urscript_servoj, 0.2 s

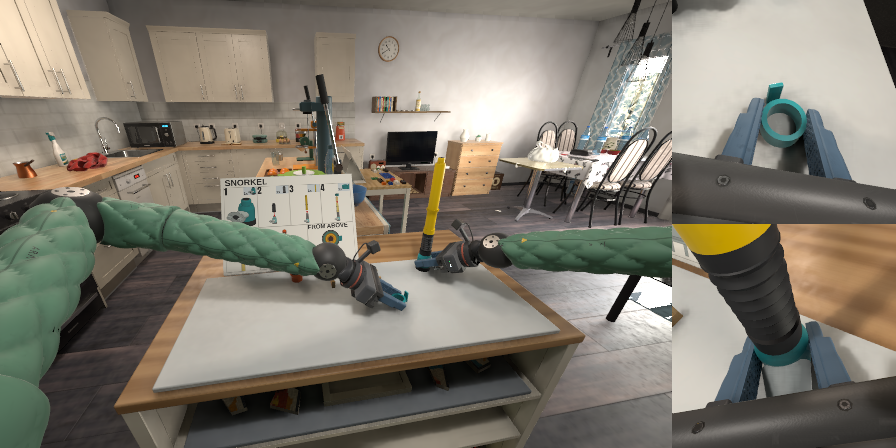R joints 109 42 -124 103 -31 10 -53, 867 -72 40, 39 77 -50, 89 -45 0, 39. L joints 100 47 -111 122 -90 18 -2, 683 -4 30, 22 -81 -54, -96 -26 0, 36. Torso joints 553. Camera 152 22 466, 88 22 -41, 24 -97 0
servoj([1.9074, 0.7397, -2.1688, 1.7902, -0.5394, 0.1795, -0.9314]) # right
rq_move(165) # right
servoj([1.7526, 0.8267, -1.9395, 2.1368, -1.5741, 0.3106, -0.0363]) # left
rq_move(172) # left
set_torso([0.553])

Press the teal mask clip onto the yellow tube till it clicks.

servoj([1.9052, 0.7406, -2.1676, 1.7899, -0.5402, 0.1816, -0.9335]) # right
rq_move(254) # right
servoj([1.7715, 0.8318, -1.9256, 2.1433, -1.5625, 0.3284, -0.0204]) # left
rq_move(255) # left
